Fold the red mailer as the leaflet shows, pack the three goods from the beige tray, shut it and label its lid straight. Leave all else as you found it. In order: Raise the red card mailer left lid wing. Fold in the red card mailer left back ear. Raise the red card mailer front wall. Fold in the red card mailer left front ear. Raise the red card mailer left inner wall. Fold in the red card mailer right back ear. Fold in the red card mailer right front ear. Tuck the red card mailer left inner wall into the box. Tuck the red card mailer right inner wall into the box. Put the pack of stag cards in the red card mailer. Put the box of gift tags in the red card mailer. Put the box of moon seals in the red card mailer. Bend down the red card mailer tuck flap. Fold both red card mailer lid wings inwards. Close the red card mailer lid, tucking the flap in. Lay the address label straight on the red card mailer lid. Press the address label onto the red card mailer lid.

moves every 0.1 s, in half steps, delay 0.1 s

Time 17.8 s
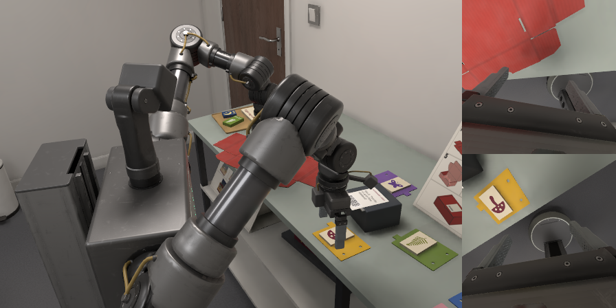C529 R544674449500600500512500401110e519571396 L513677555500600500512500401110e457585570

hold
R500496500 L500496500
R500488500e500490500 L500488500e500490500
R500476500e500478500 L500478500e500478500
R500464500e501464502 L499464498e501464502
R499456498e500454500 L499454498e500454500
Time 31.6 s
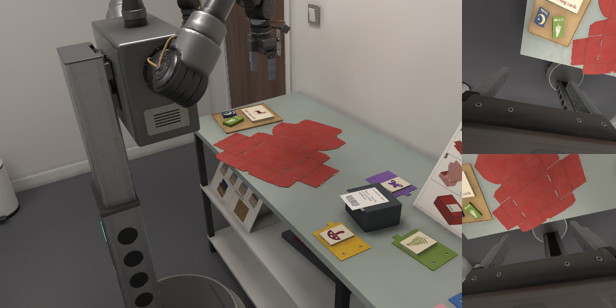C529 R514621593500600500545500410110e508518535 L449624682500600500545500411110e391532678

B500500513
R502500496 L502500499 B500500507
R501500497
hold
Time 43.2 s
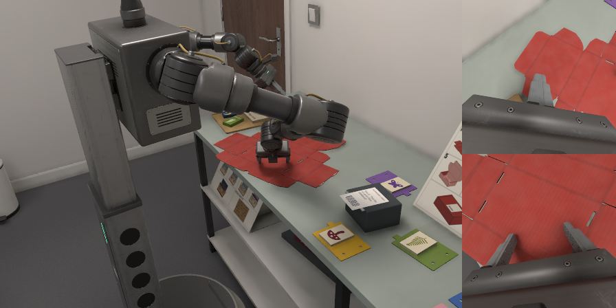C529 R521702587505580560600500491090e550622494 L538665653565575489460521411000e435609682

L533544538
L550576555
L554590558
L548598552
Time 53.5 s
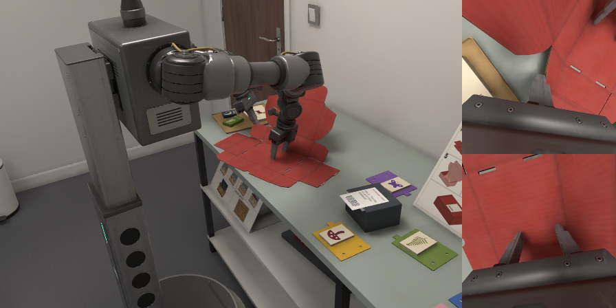C529 R526703600482597518571500571060e542602535 L509693646538590481455501411000e427616682

L538490435
L544508443
L547522451e555516470
L538538452e546522468
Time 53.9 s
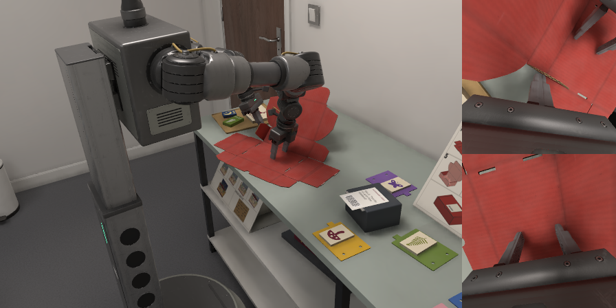C529 R526703600482597518571500571060e541602535 L515691635538591481455500411000e436617679

L528544456
L516534470
L505514489
L489478520
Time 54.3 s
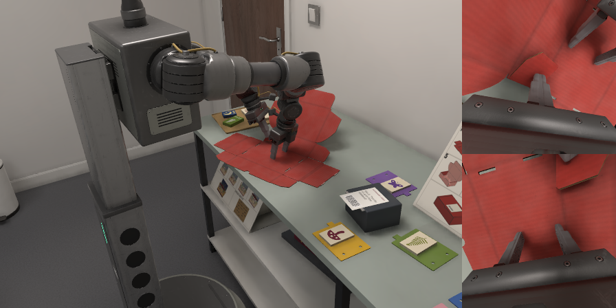C529 R526703600482597518571500571060e542602535 L520698628538591481455500411000e443621673

L473450542
L455430555500502500500
L442432542502506503500
L428456494507514510500
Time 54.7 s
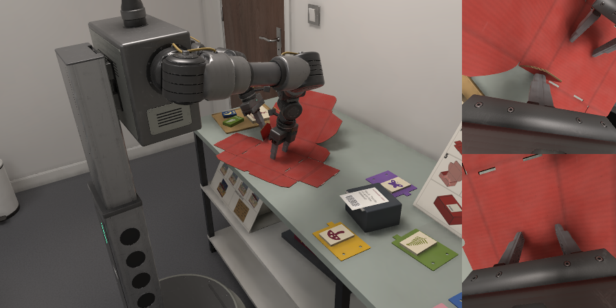C529 R526703600482597518571500571060e542602535 L514688634538591481454500411000e438617678

L422486439511522517500
L420508400514528520500e555494477
L422516386515530521500e586480466
L427520383515528521500e615456453
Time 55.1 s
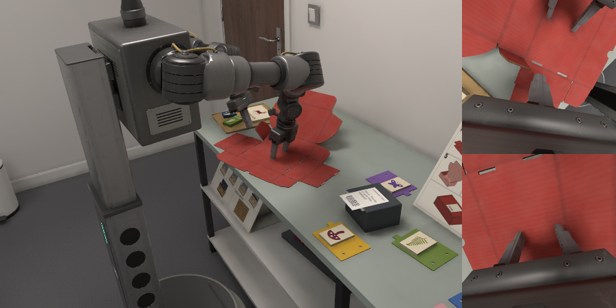C529 R526703600482597518571500571060e541602535 L499685624527595483443501418000e438613680

L435522380515526521500e638448430
L453526377515520521500e653454398
L471530377515514521500e654462368
L487536375515506519500e642480347
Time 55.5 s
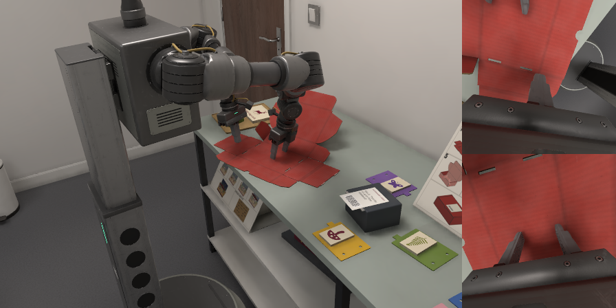C529 R526703600482597518571500571060e542602535 L488689601512599489431501428000e461605668

L497542376516502516500e625488332
L503558391513500513500e586518346
L505568412510502510500e553536372
L503564447506500508500
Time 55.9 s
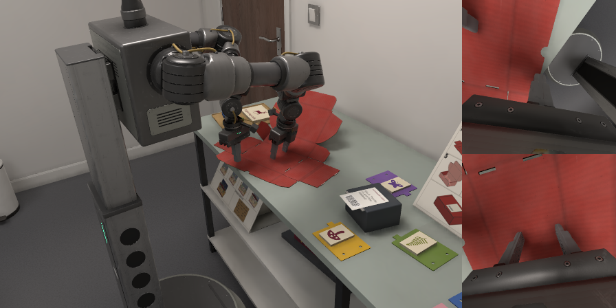C529 R526703600482597518571500571060e542602535 L488698579502600499430501429000e485603639

L503544479
L502522499500500500500
hold
hold
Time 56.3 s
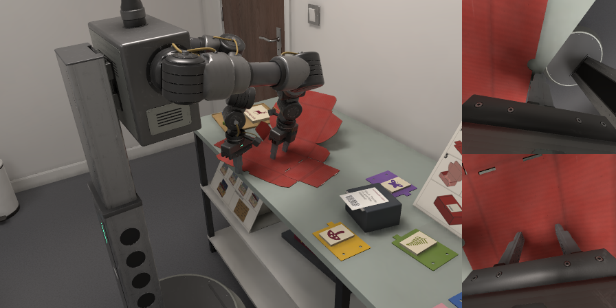C529 R526703600482597518571500571060e542602535 L488704575500600500430501429000e487609629

hold
L510506508
L516502513
L519500514
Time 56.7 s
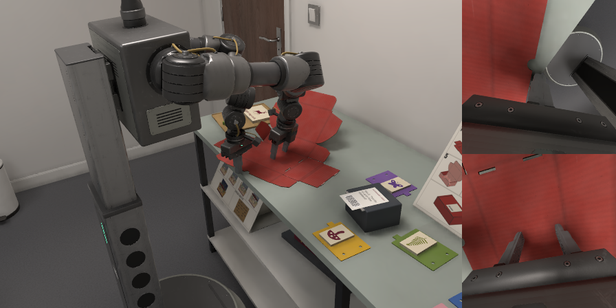C529 R526703600482597518571500571060e541602535 L488704575500600500430500429000e487609629

L514494510
L510482508
R499516498 L511468509
L515458514
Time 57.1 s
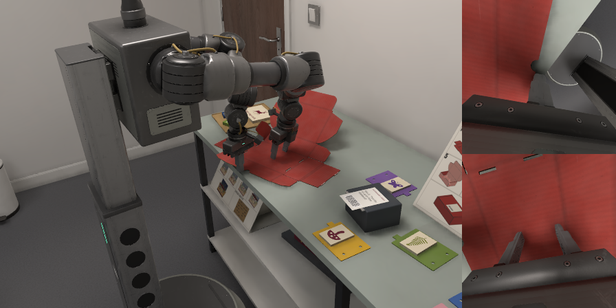C529 R527703600482597518571500571060e542602535 L490703576499600500430499429000e487608630

L520454518
L524454525
L529458529
L526470524
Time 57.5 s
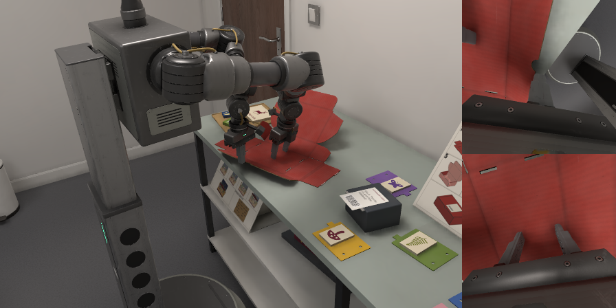C529 R527703600482597518571500571059e541602535 L492695578499600500430499429000e488602633

hold
L498508497
L483524482
L475538474
